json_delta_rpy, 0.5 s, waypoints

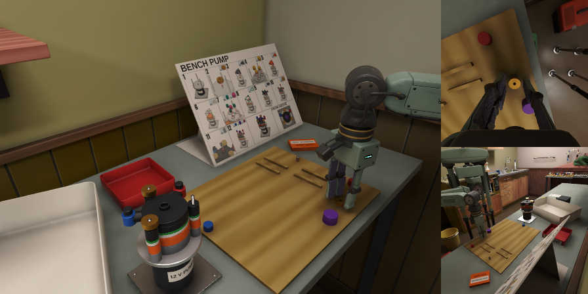R 613 -89 817, 0 0 -100, -100 -3 0, 34. Base. Camera 200 349 1237, 83 -31 -47, -36 -93 -2

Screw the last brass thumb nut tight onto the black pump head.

{"arm": {"position": {"x": 0.0, "y": 0.0, "z": -5.0}, "rotation": {"roll": 0.0, "pitch": -0.1, "yaw": 0.0}, "grip": 0.11}}
